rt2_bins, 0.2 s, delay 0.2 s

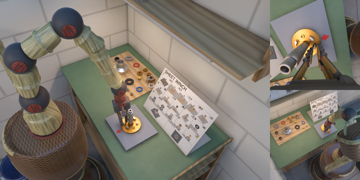R 426 -76 54, 5 -1 -100, -98 21 -5, 14. Base. Camera 128 -778 1104, 33 61 -72, 88 -47 0

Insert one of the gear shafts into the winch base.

0 146 158 137 129 130 117 208 128 128 128
